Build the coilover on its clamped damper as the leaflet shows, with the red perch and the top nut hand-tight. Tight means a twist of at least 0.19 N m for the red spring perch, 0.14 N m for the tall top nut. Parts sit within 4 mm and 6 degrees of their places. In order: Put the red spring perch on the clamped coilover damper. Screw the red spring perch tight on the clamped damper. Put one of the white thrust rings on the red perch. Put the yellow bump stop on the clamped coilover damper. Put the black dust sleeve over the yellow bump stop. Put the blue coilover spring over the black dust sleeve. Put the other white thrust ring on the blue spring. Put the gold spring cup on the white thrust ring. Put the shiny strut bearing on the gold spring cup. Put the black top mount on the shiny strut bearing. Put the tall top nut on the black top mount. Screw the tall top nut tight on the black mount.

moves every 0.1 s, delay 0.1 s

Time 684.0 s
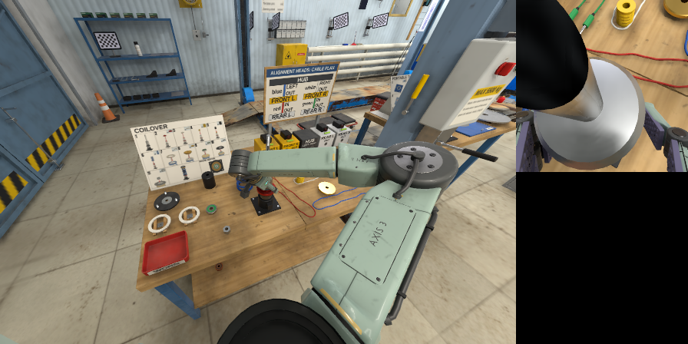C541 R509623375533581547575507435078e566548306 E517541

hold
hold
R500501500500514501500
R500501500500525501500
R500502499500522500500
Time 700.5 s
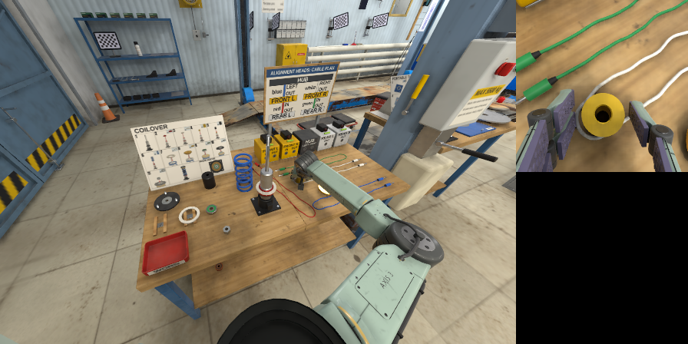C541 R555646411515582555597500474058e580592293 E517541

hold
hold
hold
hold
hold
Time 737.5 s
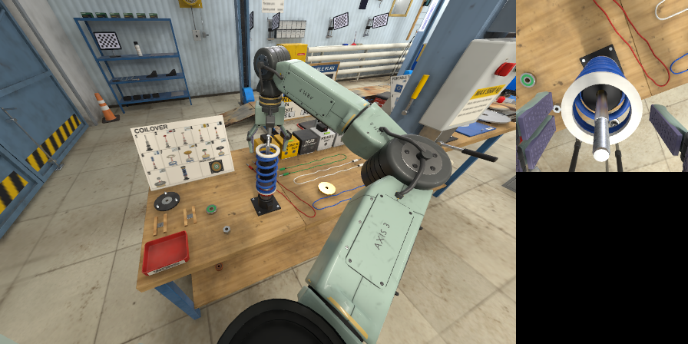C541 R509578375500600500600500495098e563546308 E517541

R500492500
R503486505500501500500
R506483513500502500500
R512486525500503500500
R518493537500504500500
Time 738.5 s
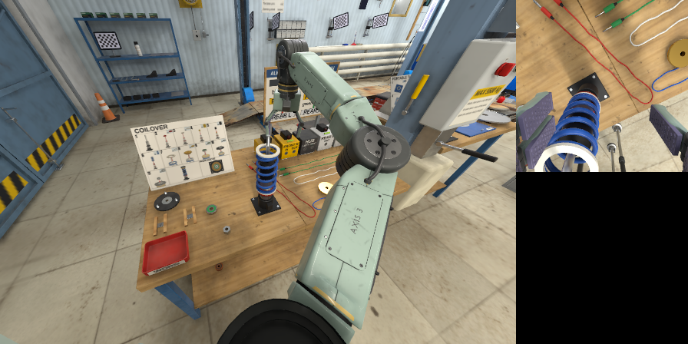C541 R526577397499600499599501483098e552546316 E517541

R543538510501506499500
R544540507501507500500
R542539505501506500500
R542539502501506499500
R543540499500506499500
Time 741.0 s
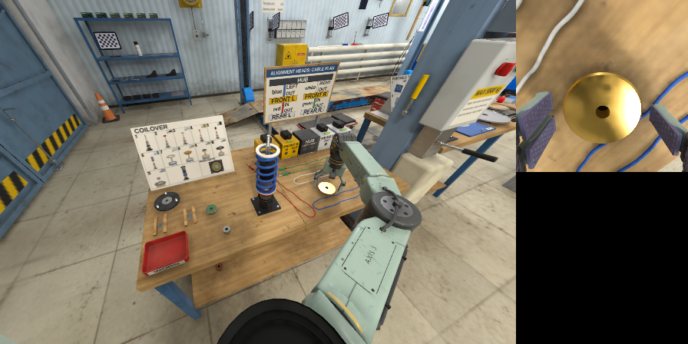C541 R584647395500600500589500455098e572581306 E517541

hold
R500500500500501500471
R500500500
hold
hold
hold
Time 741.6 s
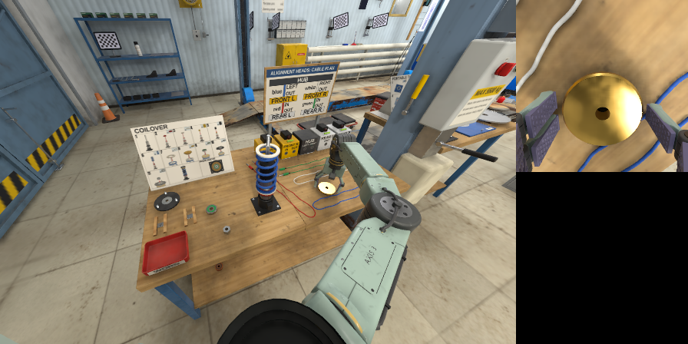C541 R584647395500600500589500454088e572581306 E517541

hold
hold
hold
R500499500
R500494500
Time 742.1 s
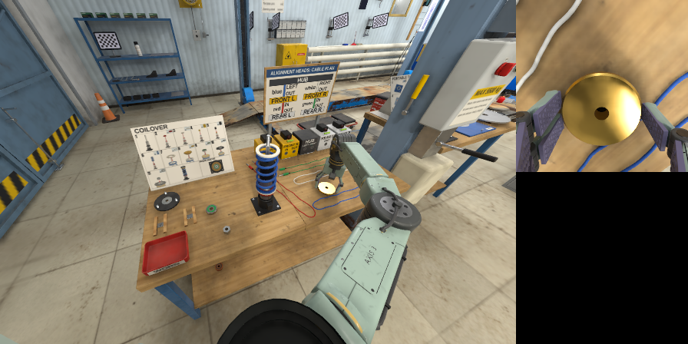C541 R584647395500600500589500454083e572581306 E517541

R500487500
R498475499
R495465498
R488457496
R482452494
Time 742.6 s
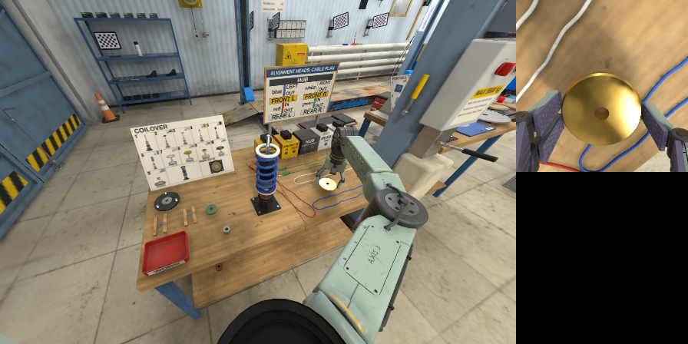C541 R583638395500600500589500455083e573577305 E517541

R476449493
R473450492
R472451491
R473451491
R473451491
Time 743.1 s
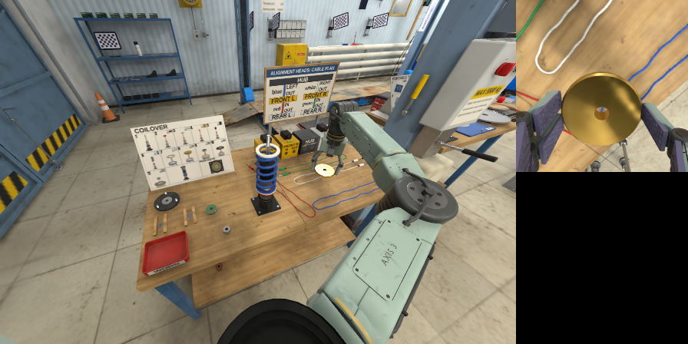C541 R571613391501600500589500454083e575564302 E517541

R472450491
R471450492
R470451492
R469453491
R467453490
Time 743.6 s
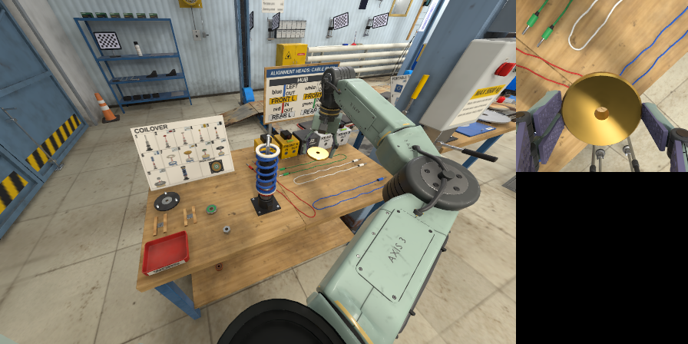C541 R557588387500600500589500454083e571551301 E517541

R465455490
R464458491
R462460491
R461462490
R460463489
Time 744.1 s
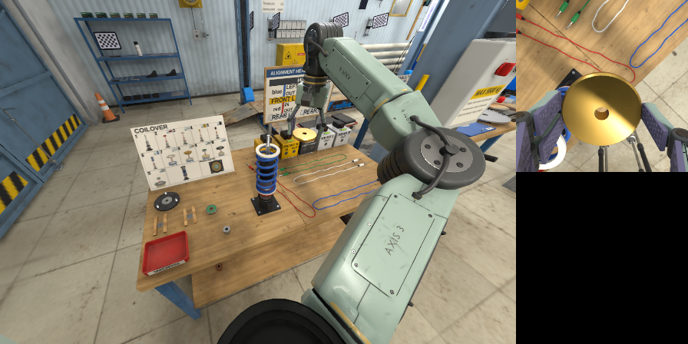C541 R539565382500600500589500454083e564539303 E517541

R458465489
R456475489
R455487488
R463502489
R473511492
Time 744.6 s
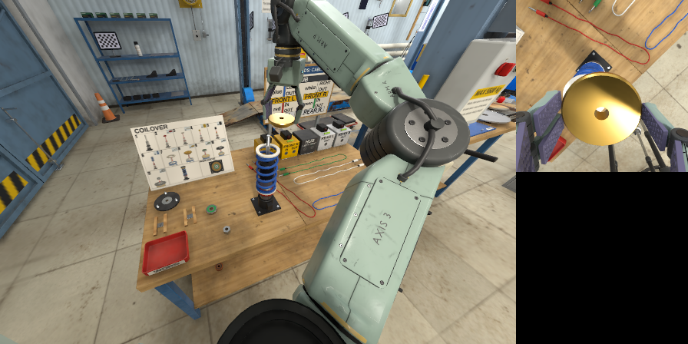C541 R517551377501600500589499454083e554531306 E517541

R485515496500500501500
R494513499
R499507500
hold
hold
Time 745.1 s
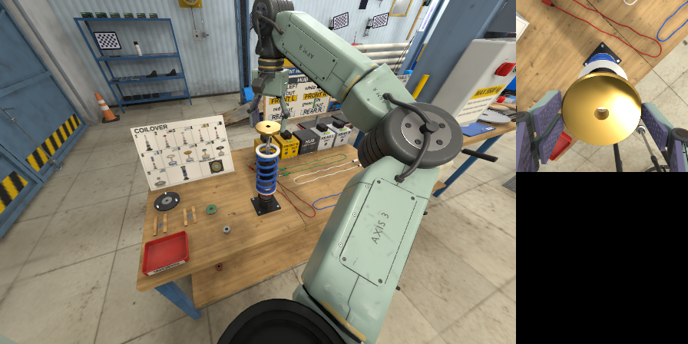C541 R509556375500600500589500454083e555533307 E517541

R501504500
R502509499
R502513500
R501514500
R500518500
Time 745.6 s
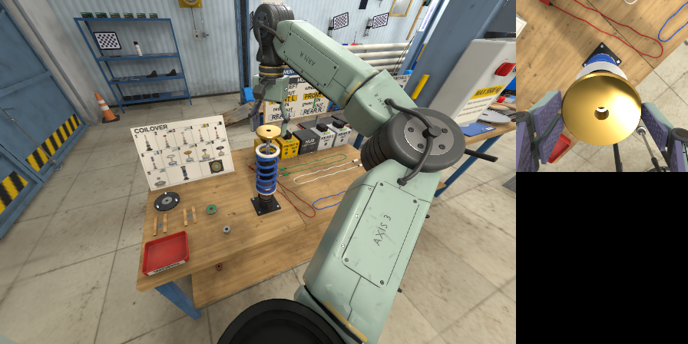C541 R509561375500600500589500454083e557534306 E517541

R500522500
R500521500
R500517500
R499514500
R500514500
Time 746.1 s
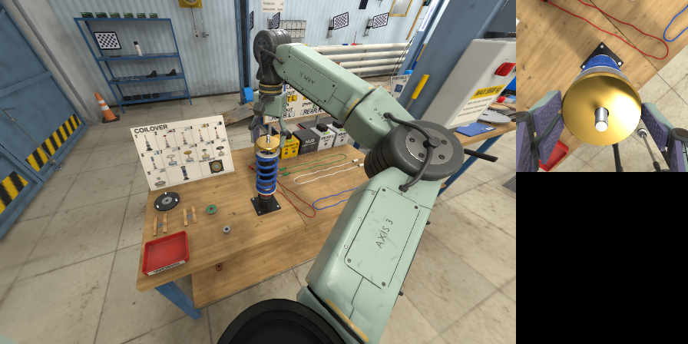C541 R509571375500600500589500454083e560539307 E517541

R500513500
R500511500
R500506499
hold
hold
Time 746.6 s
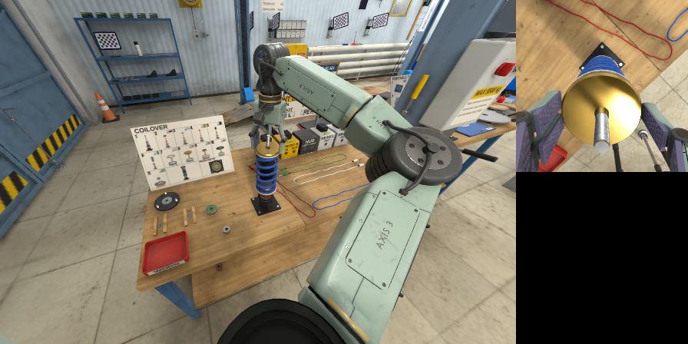C541 R509576374500600500589500454083e562542307 E517541

hold
R500500500500500500516
hold
hold
hold
hold
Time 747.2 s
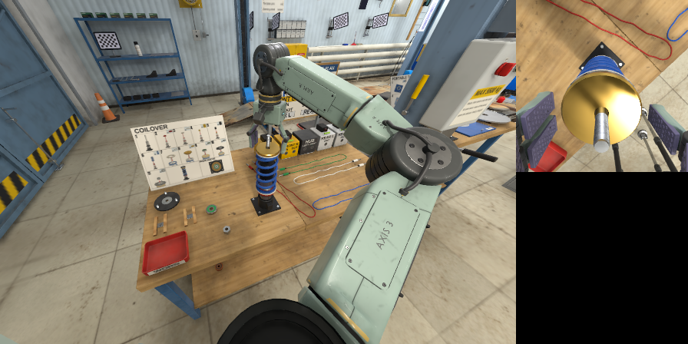C541 R509576374500600500589500454099e562542307 E517541

hold
R500497500
R500492500
R496487497
R489484492501500500500
R479488486
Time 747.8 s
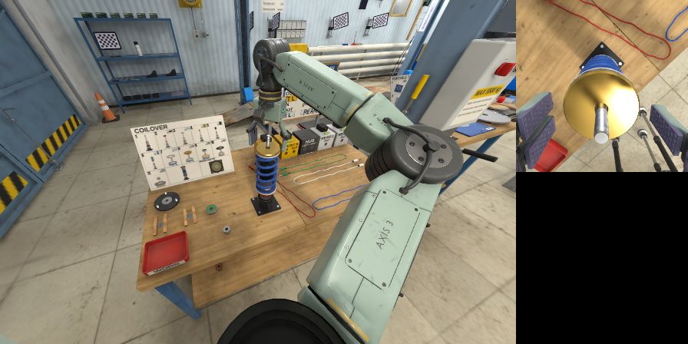C541 R509573374500600500589500454099e561541307 E517541

R469497478502500499500e496489496
R461508474502500499500
R458516474502500499500
R457525477502500499464
R457533482503500499500
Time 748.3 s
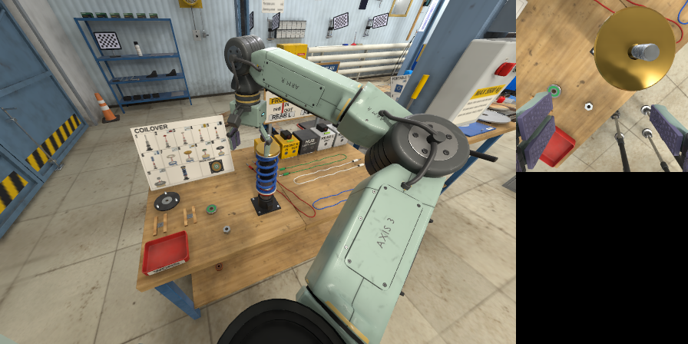C541 R492573364502600504589500454099e559536306 E517541

R461538488503500499500
R463542493e484523525
R464545497502500499500e483528527
R467548501503500499500e481525524
R470547504
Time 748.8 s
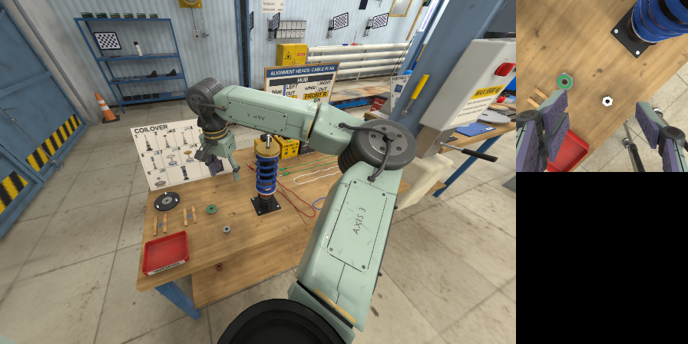C541 R472593358505600508589499454067e551544316 E517541

R471548507503500500500
R472548509503500499500
R472549508503499499500
R473546508503499499500
R477541508503500500500
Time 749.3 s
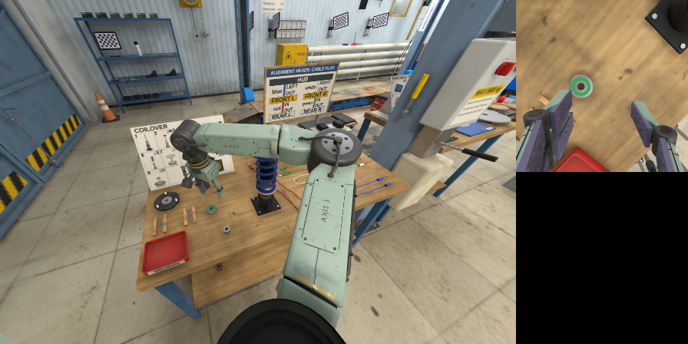C541 R457618361507599512589499454063e539553327 E517541

R482531506
R489519504502500500500
R494511502
hold
R500501501
